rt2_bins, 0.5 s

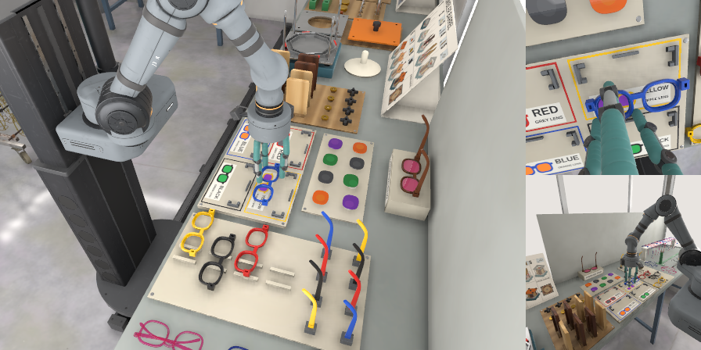R 469 26 49, 1 0 -100, 53 -85 0, 55. Camera 657 -666 768, -20 67 -72, 96 28 0

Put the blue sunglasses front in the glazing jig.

0 92 216 124 129 128 124 153
